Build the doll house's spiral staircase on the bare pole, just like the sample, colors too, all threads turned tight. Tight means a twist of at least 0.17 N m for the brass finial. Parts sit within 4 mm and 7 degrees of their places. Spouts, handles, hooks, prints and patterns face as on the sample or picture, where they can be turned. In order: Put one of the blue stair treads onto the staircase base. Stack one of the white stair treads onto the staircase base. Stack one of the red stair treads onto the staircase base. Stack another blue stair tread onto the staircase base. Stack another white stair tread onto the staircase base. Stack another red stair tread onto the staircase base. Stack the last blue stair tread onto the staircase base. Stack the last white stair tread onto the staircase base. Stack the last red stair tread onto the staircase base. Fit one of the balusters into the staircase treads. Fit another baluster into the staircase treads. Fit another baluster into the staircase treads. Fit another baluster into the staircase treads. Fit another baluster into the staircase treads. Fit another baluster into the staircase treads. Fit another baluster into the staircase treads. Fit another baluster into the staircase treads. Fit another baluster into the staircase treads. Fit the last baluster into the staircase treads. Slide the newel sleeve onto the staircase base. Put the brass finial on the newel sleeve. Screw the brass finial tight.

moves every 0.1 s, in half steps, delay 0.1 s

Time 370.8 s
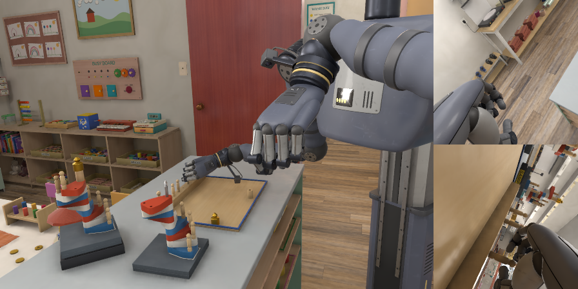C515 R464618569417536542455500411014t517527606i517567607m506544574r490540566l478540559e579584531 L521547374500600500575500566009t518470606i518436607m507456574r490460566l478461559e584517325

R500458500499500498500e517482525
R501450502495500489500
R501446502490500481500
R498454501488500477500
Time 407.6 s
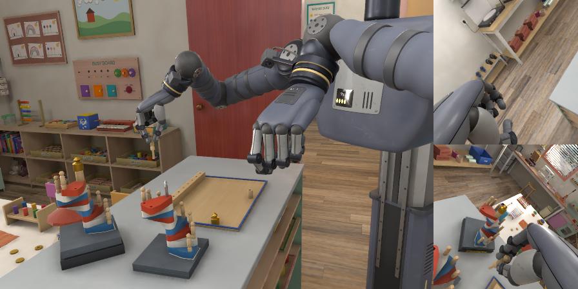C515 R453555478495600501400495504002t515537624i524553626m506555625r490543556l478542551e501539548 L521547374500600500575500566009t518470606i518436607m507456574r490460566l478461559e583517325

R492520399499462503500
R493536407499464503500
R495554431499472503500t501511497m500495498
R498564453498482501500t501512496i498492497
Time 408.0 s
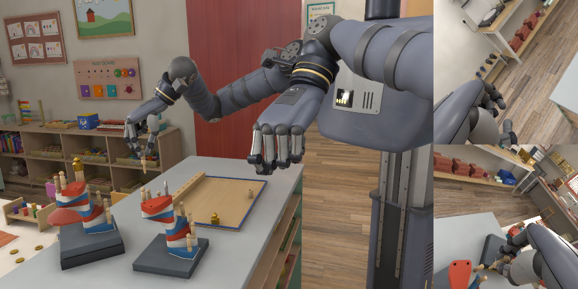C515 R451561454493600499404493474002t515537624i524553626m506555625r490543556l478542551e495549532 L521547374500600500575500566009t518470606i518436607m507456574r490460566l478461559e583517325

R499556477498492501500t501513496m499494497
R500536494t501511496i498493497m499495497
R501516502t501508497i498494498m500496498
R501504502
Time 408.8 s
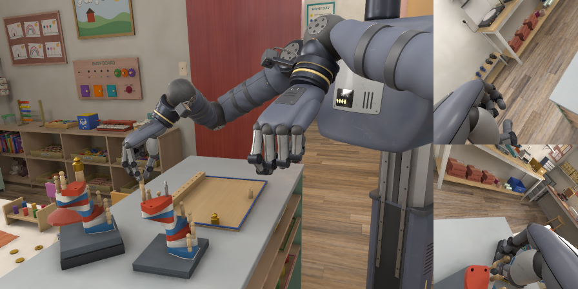C515 R451571449492600498405492469002t515537624i524553626m507555625r490543556l478542551e497552532 L521547374500600500575500566009t518470606i518436607m507456574r490460566l478461559e583517325

R500508504491498495500
R500508504
R501508502497500499500
R500512500
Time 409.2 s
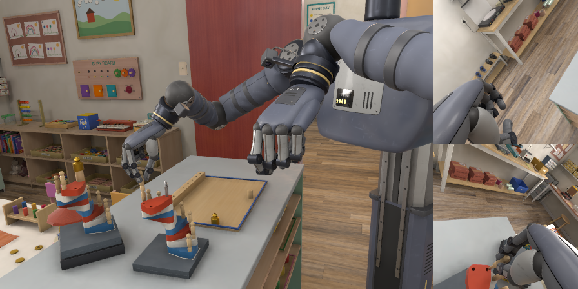C515 R451572450495600494405493468002t515537624i524553626m507555625r490543556l478542551e498553534 L521547374500600500575500566009t518470606i518436607m507456574r490460566l478461559e583517325

R500514500
R500512500
R503508501
R500508500
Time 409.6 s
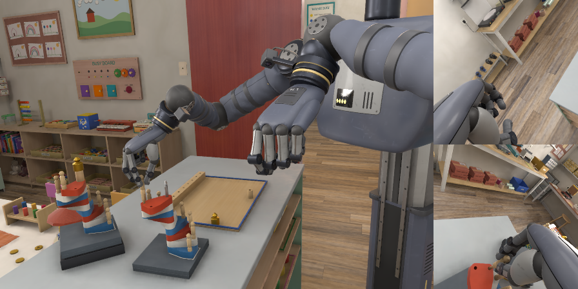C515 R451575450495600494405493469002t515537624i524553626m507555625r490543556l478542551e499553535 L521547374500600500575500566009t518470606i518436607m507456574r490460566l478461559e583517325

R497510499
R499514498t502511497
R500516500t502512496i498493497m499495498
R501516502t502513496
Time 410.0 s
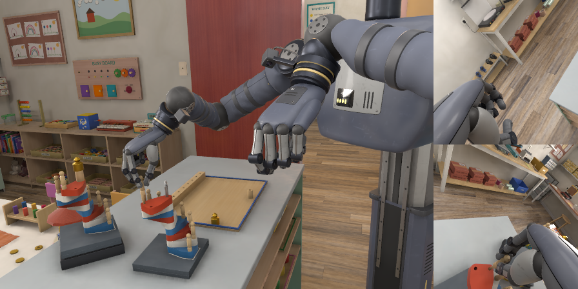C515 R451576450494600493405492469002t515537624i524553626m507555625r490543556l478542551e500554535 L522547374500600500575500566009t518470606i518436607m507456574r490460566l478461559e583517325

Rm499494498
hold
Rt502512496
Rt501509497i498494498m500496498
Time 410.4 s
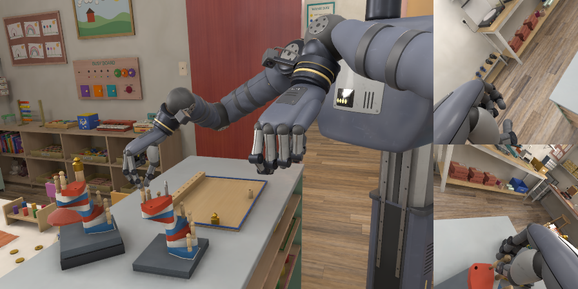C515 R451576450494600493405492469001t515538624i524553626m506555625r490543556l478542551e500554535 L522547374500600500575500566009t518470606i518436607m507456574r490460566l478461559e583517325

R500506500t500503499i499498499m500499499
R500500500501500497500t500499500i500501500m500501500
R497498499505500491500t500498500i500502500m500502500
R496492500509500485500t500497500i500503500m500503500
R497484497512500482500t500496500i500504500m500505500
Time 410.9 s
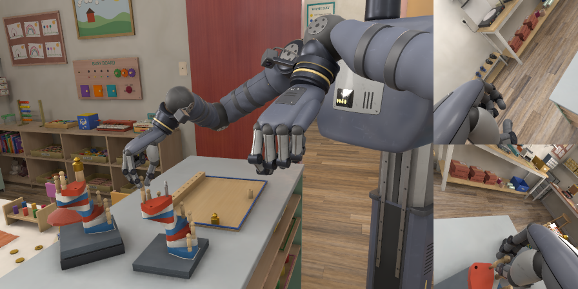C515 R450576450498600496405497469005t515535624i524555626m506556625r490543556l478542551e498553532 L521547374500600500575500566009t518470606i518436607m507456574r490460566l478461559e583517325

R497478497514500481500t500488500i500515499m500514500r500498504l500499504
R499484498510500487500t500491500m500512500r500499504l500499503
Rm501507500r500498507l501498506
Ri500503500l500500503
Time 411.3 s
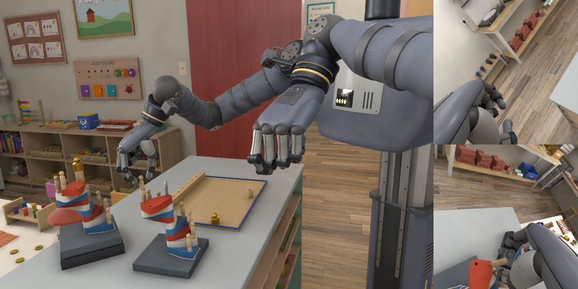C515 R450572450509600503405509469026t514526624i524567625m506568625r490541559l478541553e494552527 L521547374500600500575500566009t518470606i518436607m507456574r490460566l478461559e583517325

Rr500500503l500500503
R500500500r500500502l500500502
Rr500500502
R499494498
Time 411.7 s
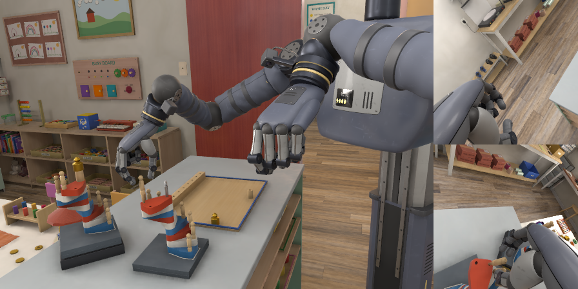C515 R450572450509600503405510469030t514525624i524570625m507569625r490541564l478540557e494552527 L521547374500600500575500566009t518470606i518436607m507456574r490460566l478461559e583517325

R497480499r500500502l501500501
R488474497
R475480493
R471492493l500499501
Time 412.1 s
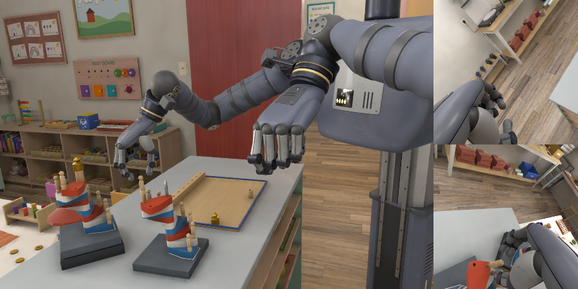C515 R449569449509600503405509469030t514525624i524570625m507569625r490541566l479540559e492550525 L521547374500600500575500566009t518470606i518436607m507456574r490460566l478461559e583517325

R478502494e493492494
R488508497
R494510500
R499514503
